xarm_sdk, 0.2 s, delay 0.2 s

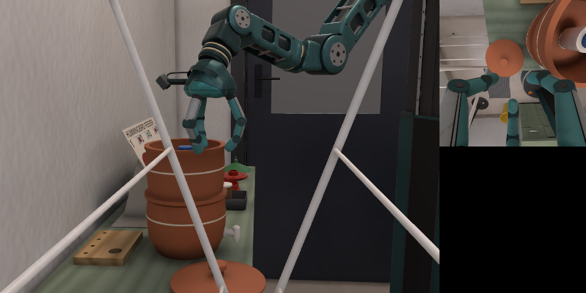R 609 168 277, 0 -1 -100, -81 -58 1, 55, tips 0 -36 152, 31 18 152, -31 18 152. Base. Camera 857 1001 418, -30 -94 -17, -95 31 -1
arm.set_servo_cartesian([609.2, 168.1, 277.3, 179.6, -0.6, -54.3])
arm.set_gripper_position(317)
arm.move_thumb(0.0, -35.9, 152.1)
arm.move_index(31.1, 18.0, 152.3)
arm.move_middle(-31.1, 17.9, 152.2)
base.move(0.0, 0.0, 0.0)

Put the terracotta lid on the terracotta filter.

arm.set_servo_cartesian([607.3, 206.7, 203.5, 180.1, -0.3, -48.7])
arm.set_gripper_position(318)
arm.move_thumb(0.0, -35.5, 152.3)
arm.move_index(31.3, 17.8, 152.2)
arm.move_middle(-30.6, 17.9, 152.1)
